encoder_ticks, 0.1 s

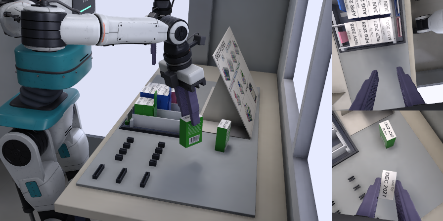R joints 104 56 -106 101 -84 67 -1, 520 -241 158, 22 20 -96, 71 -71 1, 29. L joints 105 45 -100 123 97 -90 -17, 366 185 167, 1 11 -99, -100 7 0, 40. Torso joints 390. Base. Camera 584 -1228 632, -12 90 -42, 99 15 5
3230,2683,838,3201,1097,2806,2036,29,3239,2555,907,3447,3152,1020,1856,40,390,0,0,2048

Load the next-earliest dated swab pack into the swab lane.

3243,2696,860,3313,1107,2815,2040,28,3246,2681,911,3436,3144,1000,1724,40,390,0,0,2048
